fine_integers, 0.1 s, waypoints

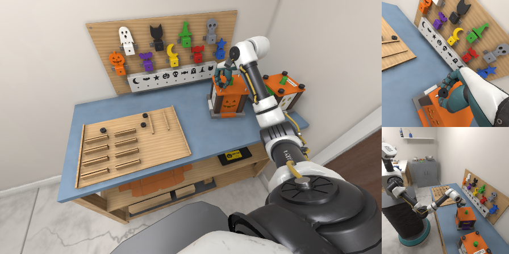R 547 -470 208, 0 0 -100, 99 13 0, 20, tips 14 27 124, 24 62 125, 6 61 125, -10 42 56, -22 42 51. Base. Head -29 49. Camera 78 -43 642, 55 -31 -77, -48 -88 1
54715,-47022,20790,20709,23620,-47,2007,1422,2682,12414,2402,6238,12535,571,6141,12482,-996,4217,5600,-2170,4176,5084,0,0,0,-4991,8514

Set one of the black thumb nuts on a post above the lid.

54690,-47045,20869,20766,23661,50,609,1493,3666,12203,2252,5767,12361,648,5693,12255,-950,4098,5724,-2104,4098,5153,-35,12,-1,-5002,8485
